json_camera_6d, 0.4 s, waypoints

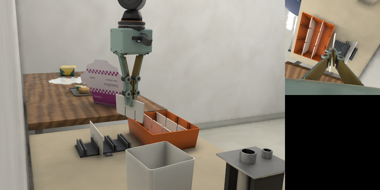R -42 16 983, -2 98 22, -80 11 -59, 1. Camera 396, 1 -98 -22
{"arm": {"position": [-0.042, 0.016, 0.983], "rotation": [0.602, 0.187, -0.776, -0.798, 0.112, -0.593], "gripper": 0.001}}

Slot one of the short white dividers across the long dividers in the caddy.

{"arm": {"position": [0.003, 0.009, 1.015], "rotation": [0.934, 0.093, -0.345, -0.357, 0.196, -0.913], "gripper": 0.000}}
